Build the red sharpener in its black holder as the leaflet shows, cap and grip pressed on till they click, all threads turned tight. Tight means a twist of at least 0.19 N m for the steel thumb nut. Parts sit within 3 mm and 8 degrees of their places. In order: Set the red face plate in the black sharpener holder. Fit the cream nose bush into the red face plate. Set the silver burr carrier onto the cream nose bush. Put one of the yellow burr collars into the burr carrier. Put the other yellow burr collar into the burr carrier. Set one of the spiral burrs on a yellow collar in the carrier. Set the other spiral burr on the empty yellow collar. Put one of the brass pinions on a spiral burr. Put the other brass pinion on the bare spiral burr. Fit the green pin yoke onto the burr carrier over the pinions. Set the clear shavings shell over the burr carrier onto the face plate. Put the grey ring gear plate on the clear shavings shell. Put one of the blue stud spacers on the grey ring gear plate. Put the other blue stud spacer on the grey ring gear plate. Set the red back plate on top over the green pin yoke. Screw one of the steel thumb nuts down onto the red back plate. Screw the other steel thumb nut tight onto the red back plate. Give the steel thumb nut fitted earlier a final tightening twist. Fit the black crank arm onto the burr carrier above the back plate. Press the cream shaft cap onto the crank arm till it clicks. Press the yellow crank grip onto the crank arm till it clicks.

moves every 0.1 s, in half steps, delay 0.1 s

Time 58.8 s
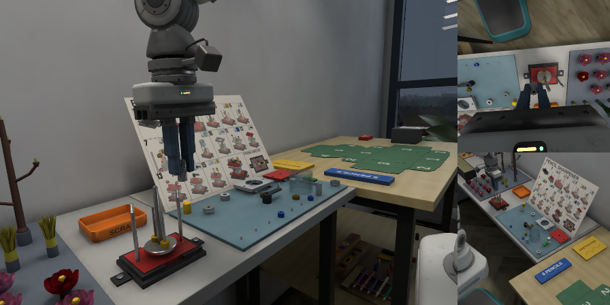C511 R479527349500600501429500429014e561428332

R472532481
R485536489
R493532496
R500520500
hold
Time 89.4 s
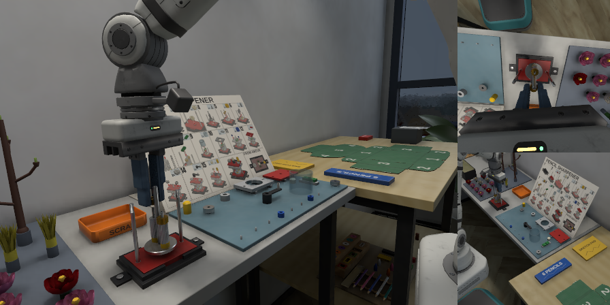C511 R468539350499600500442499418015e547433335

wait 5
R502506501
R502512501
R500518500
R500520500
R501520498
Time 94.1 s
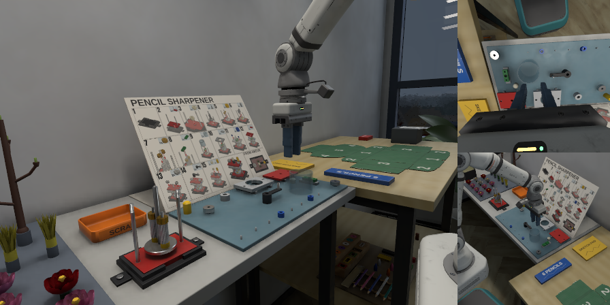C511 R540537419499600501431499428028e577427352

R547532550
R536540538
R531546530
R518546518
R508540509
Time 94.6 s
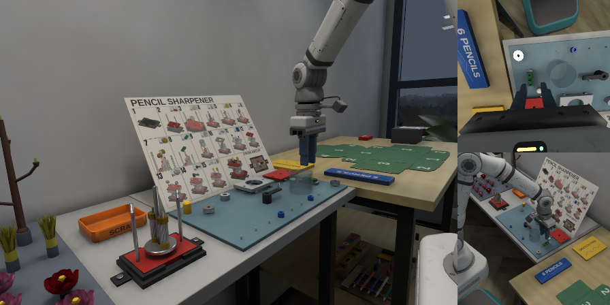C511 R552547431499600500429500429028e578431363

R501524502
hold
hold
hold
hold
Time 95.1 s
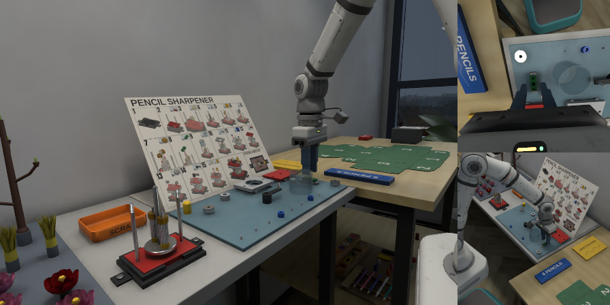C511 R553553432500600501429500429028e577432367

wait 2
R500512500
R500524500
R500526500
R500520500
hold
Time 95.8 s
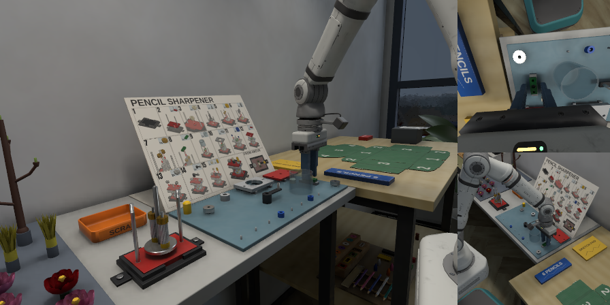C511 R553557432500600501429500429028e576434369

hold
R500500500500500500472
hold
hold
hold
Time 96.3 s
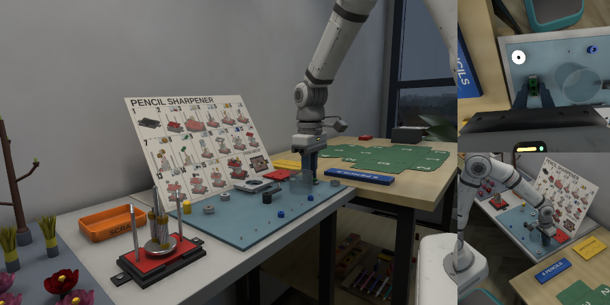C511 R553558432500600501429500429019e576434370

hold
hold
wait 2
R500480500
R499460498
R488438486
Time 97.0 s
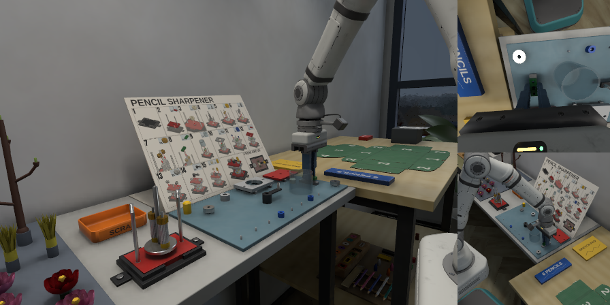C511 R553555432500600501429500429014e576434369

R475428473
R457430456
R443444439
R434460430
R428474426
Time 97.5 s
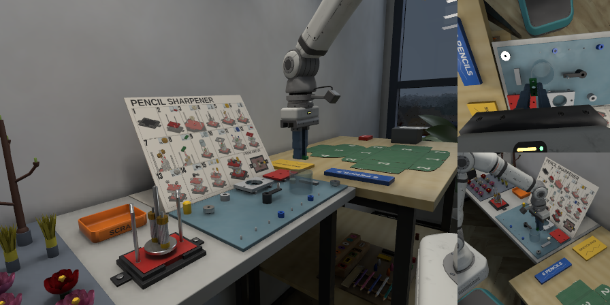C511 R542539421500600501429501429014e577428355

R427484423
R427488423
R427492423
R427492423
R425494423
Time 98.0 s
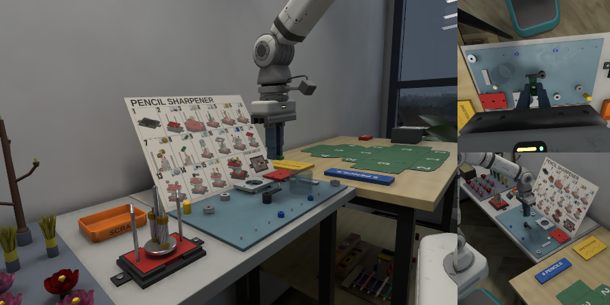C511 R523535401500600501429501429014e576425344

R425494423499502502500
R427494423
R427492423
R425492423
R425494423
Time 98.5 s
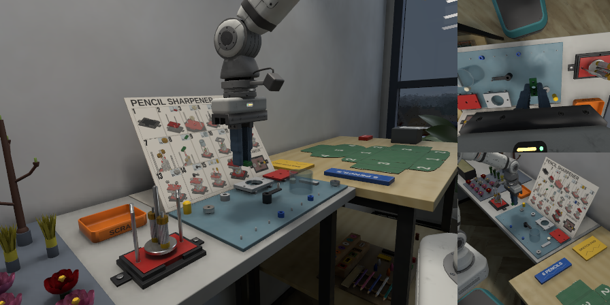C511 R503532381499600501429501430014e571425339

R425494423
R425494423
R425494423
R427494425
R431494431
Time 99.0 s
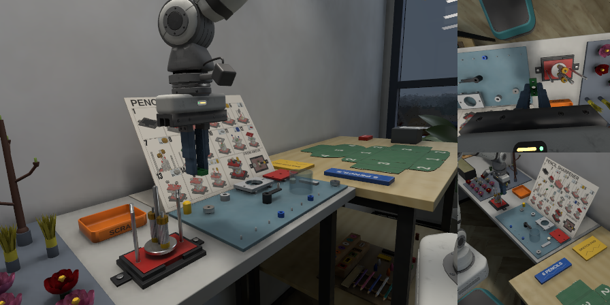C511 R483531360499600501429500430014e562427336

R441494438
R456494453
R471496470
R485498487
hold
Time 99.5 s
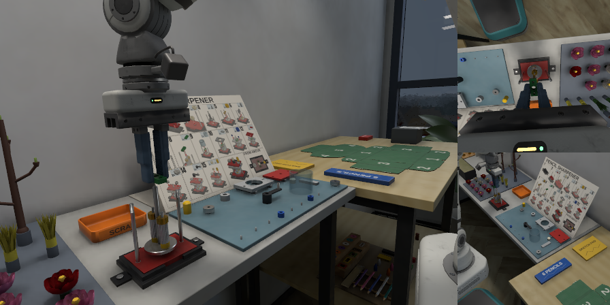C511 R470529348499600501429500430014e553430333

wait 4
R501500498
hold
R500500500
hold
hold
hold
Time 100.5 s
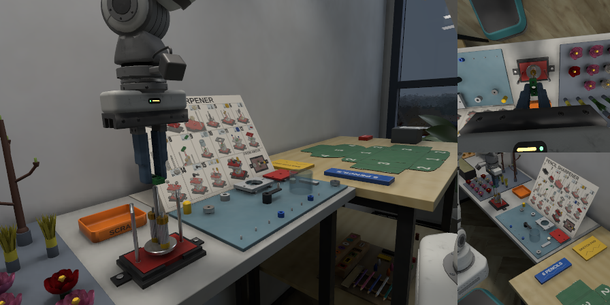C511 R470529348499600501429500430014e553431333

R500504500
R500510500
R500514500
R502516501
R502526501
R500536500
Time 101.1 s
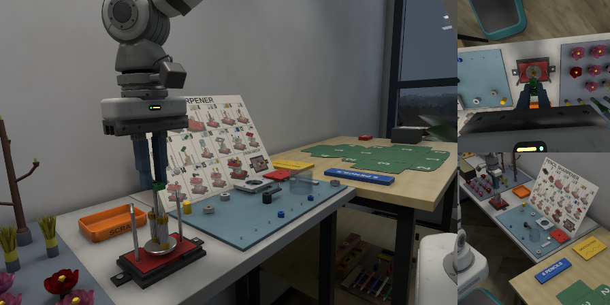C511 R470532348499600501429500430014e552431333

R498536499
R500528500
R502520501
R500514500
R500512500
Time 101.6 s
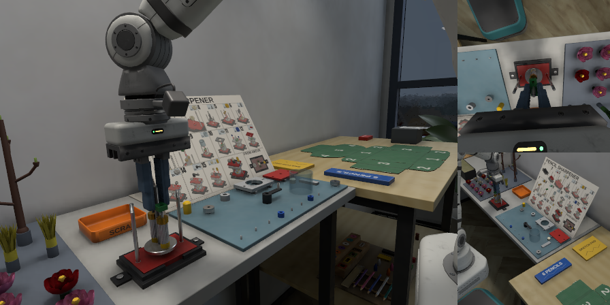C511 R470540348499600501429500430014e548433334

R500510500
R500506500
hold
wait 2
R500500500500500500510
hold
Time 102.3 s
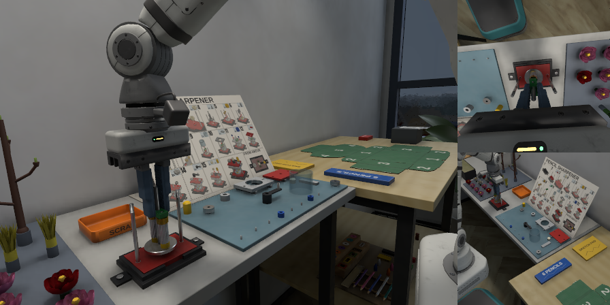C511 R470542348499600501429500430014e547433334

hold
hold
hold
hold
R500472500
R503444503
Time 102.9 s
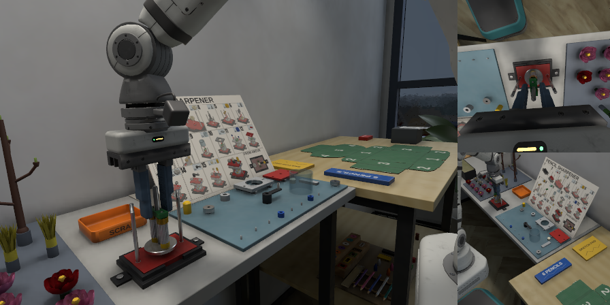C511 R470542348499600501429500430024e547433334

R515428513
R531430528500502500500
R553458552500510500500
R573490570500518500540
R579510578500520500540
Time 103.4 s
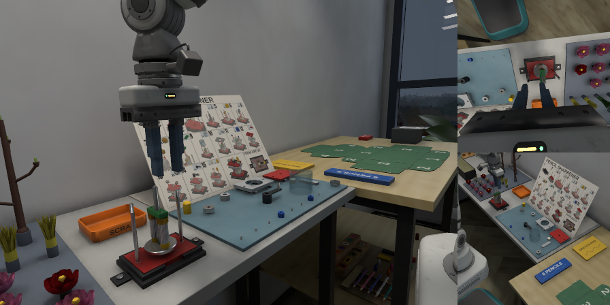C511 R477527354499600501427499432024e558428334

R580516579501518498540
R581518577501518498540
R581516577500518500532
R581516577500516500500
R580516579501516498500
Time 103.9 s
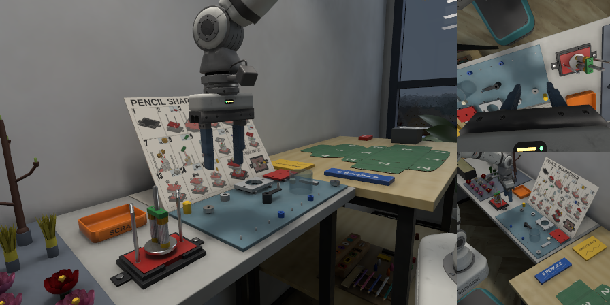C511 R499531374499600500416499446058e570426337

R580518579501516498500
R580518579502516499500
R580516579502518499500
R580516579501518498500
R579516578500516500500
